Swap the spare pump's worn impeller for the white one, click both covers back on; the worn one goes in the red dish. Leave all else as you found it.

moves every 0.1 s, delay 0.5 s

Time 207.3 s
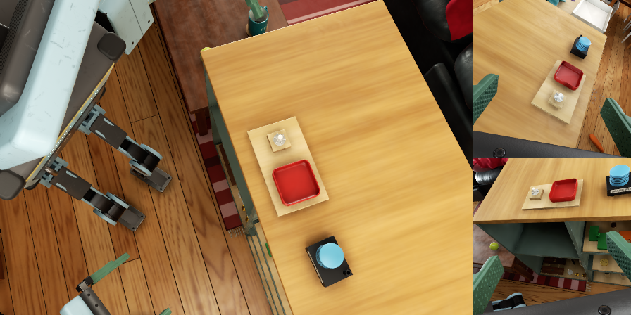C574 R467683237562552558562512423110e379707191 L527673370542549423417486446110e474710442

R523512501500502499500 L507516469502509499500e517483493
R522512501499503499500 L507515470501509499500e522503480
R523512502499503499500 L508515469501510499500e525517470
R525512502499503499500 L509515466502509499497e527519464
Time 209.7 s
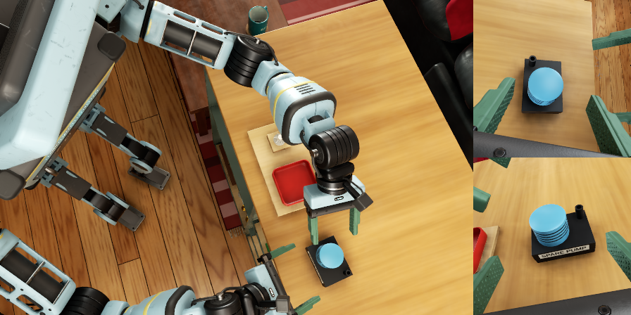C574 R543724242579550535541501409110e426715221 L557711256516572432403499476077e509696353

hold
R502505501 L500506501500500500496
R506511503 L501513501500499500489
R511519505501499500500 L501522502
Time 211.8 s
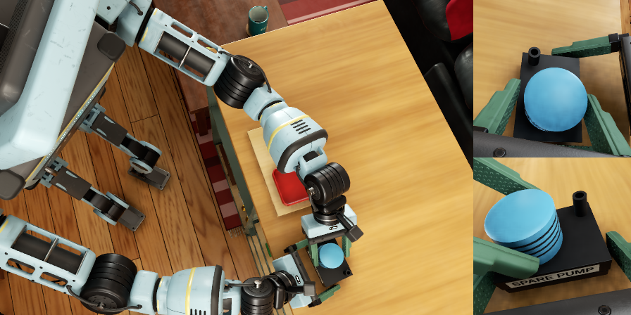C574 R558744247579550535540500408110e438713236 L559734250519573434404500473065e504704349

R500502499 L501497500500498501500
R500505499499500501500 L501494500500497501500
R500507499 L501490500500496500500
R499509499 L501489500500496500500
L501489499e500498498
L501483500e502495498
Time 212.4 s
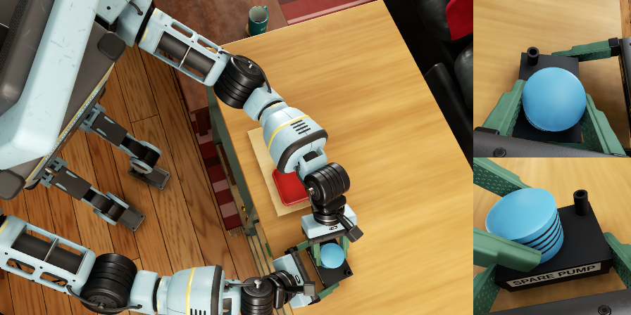C574 R558744247579550535540500408100e438713236 L559734250519573434404500473054e504704349

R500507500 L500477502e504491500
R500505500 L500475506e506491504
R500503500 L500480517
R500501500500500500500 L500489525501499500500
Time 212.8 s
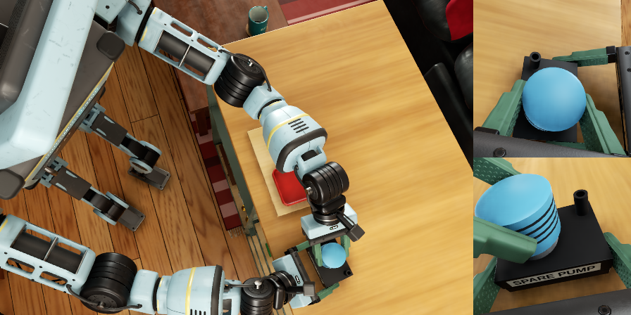C574 R558744247579550535540500409100e438712236 L559730250522573435405500468055e505703349

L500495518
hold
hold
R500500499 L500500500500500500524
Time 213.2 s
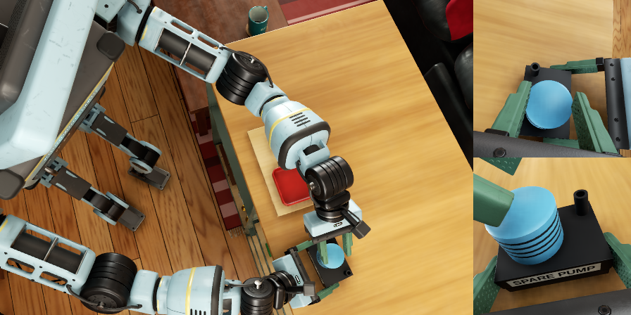C574 R558744247579550535540500409100e438713236 L559720252522573435405500468042e507700352

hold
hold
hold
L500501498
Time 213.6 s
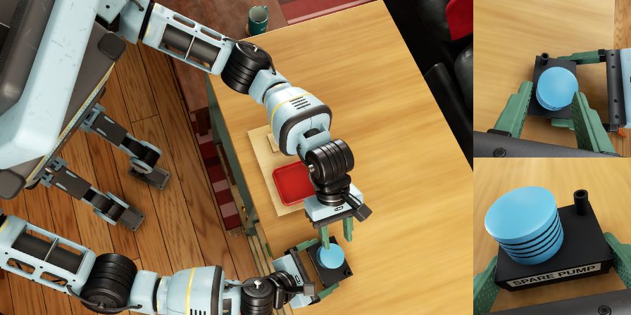C574 R558744247579550535540500409100e438713236 L559718258523573436406500467042e508701356

L500503494500501500500
L500506490500502500500
L500511483500504500500
L500516479500505500500
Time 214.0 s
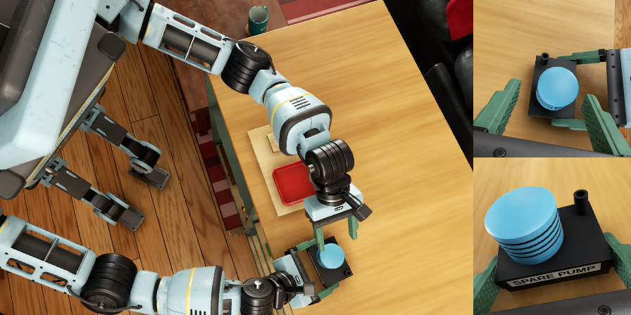C574 R558744247579550535541500409100e438713236 L559718258523573436406500467066e508701356

L499520485
L500522494500501500500
L500521499
L500518500
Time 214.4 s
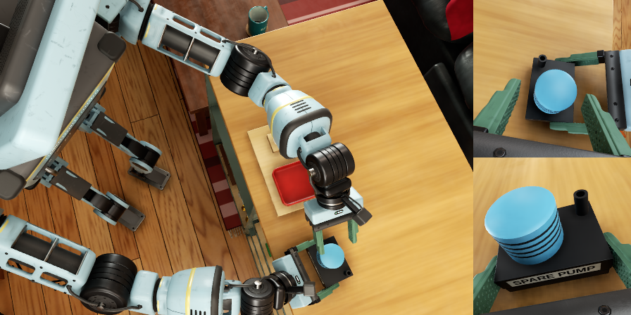C574 R558744247579550535541500409100e438713236 L559720255521573435405500469066e507700352

L500513500
L500509500
L500505500
hold
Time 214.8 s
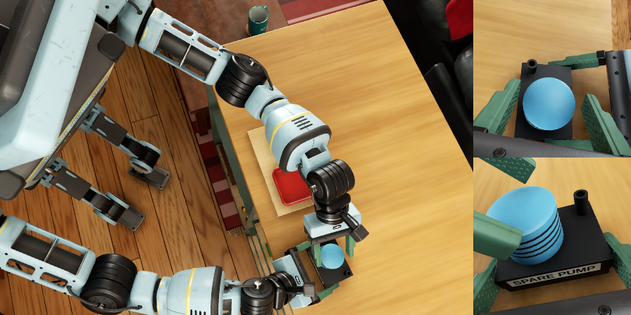C574 R558744247579550535541500409100e438713236 L559729250518573435404500473066e505702348

hold
hold
L500500500500500500476
hold
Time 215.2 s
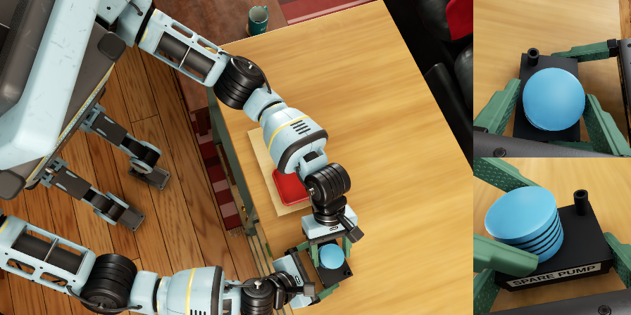C574 R558744247579550535540500409100e438713236 L559734249518573434404500473066e504704348

hold
hold
hold
hold
R500503500 L501497500500498500500
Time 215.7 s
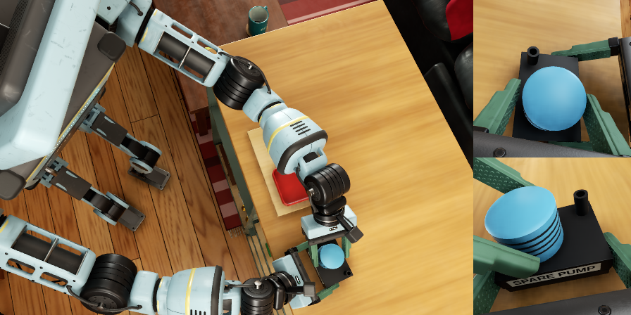C574 R558744247579550535540500409100e438713236 L559734249518573434404500473055e504704348

R500505500 L501494500500497500500
R500507500500500501500 L501492499500497500500
R499509500 L501491499500497500500
L501487499
L501483501
R500508500 L501476502
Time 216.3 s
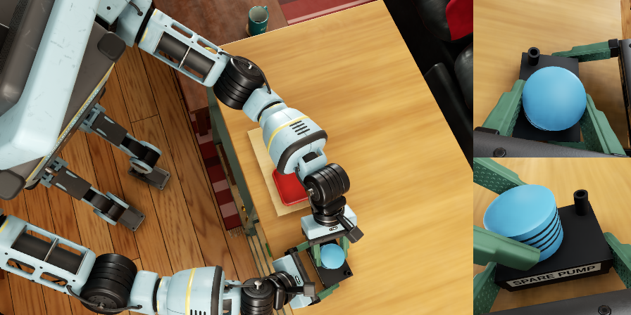C574 R558744247579550535540500409100e438713236 L559733249520573435404500471055e504704348

R500506500 L501475506
R500504500 L500480518500499500500
R500502500500500500500 L499488531
R500501500 L500498541500499501500
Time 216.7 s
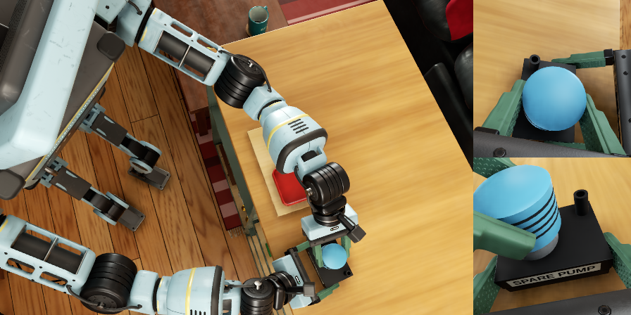C574 R558744247579550535541500409100e438713236 L559727250522573435405500468055e505701348

R500500500 L500506543500499501500
L500518532500499500500
L499528518
L499532507
